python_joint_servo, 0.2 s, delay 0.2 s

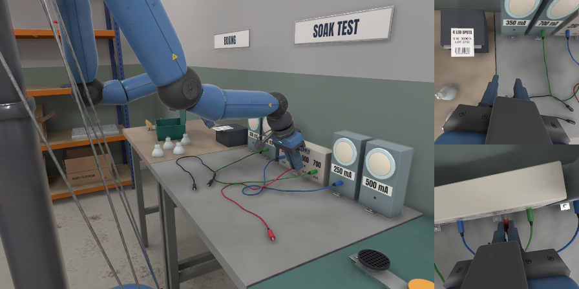R joints -11 20 63 -6 -59 13, 636 -132 49, 43 -1 -90, -2 -100 0, 10. L joints 5 -7 110 9 -76 -18, 497 219 134, 47 -11 -87, -22 -97 0, 35. Torso joints 770. Base. Camera 11 -802 392, 43 85 -29, 89 -46 -2
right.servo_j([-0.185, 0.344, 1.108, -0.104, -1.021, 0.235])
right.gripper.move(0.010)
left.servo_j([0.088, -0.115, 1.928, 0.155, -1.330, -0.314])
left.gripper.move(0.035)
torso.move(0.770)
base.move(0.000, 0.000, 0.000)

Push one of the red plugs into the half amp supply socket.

right.servo_j([-0.181, 0.390, 1.035, -0.106, -0.992, 0.234])
right.gripper.move(0.000)
left.servo_j([0.088, -0.112, 1.923, 0.155, -1.330, -0.314])
